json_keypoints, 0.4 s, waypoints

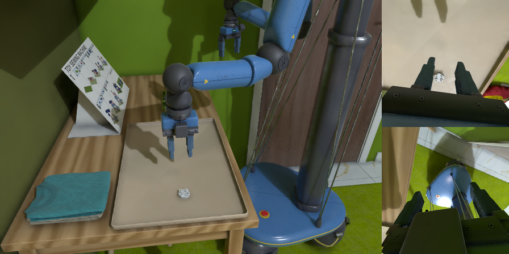R 326 -266 158, 0 1 -100, -63 -78 0, 94. L 378 505 89, 0 -1 -100, -93 -38 0, 41. Base. Camera 194 1153 574, 20 -84 -51, -98 -22 -2
{"right": {"points": [326.7, -267.1, 277.7, 362.2, -222.1, 157.8, 290.5, -310.8, 157.5]}, "left": {"points": [377.3, 505.8, 209.3, 349.6, 493.8, 89.3, 406.0, 516.6, 89.4]}, "base": [0.0, 0.0, 0.000]}

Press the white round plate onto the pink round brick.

{"right": {"points": [326.8, -267.0, 277.6, 362.3, -222.0, 157.7, 290.6, -310.7, 157.5]}, "left": {"points": [350.7, 583.7, 181.3, 323.0, 572.5, 61.2, 378.9, 596.5, 61.4]}, "base": [-0.1, -0.1, 0.000]}
